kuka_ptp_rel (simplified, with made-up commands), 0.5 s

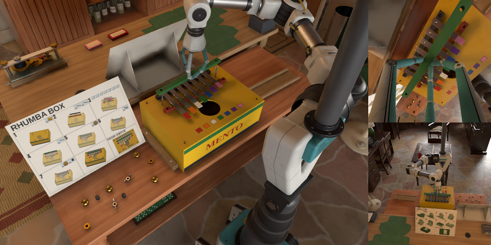R joints 103 35 -85 93 -86 98 60, 544 -79 997, 6 -1 -100, -100 2 -6, 15, tips 0 -25 199, 4 7 197, -7 7 196. Torso joints 292. Base. Camera -116 549 1759, 49 -44 -76, -66 -75 0

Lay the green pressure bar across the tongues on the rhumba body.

PTP_REL {A1 -0.19, A2 0.31, A3 0.00, A4 0.24, A5 -0.16, A6 -0.30, A7 0.41}
GRIP(0.4)
SET_index({index_x 1.2, index_y -0.5, index_z 0.0})
SET_middle({middle_x -1.8, middle_y 0.1, middle_z 0.2})
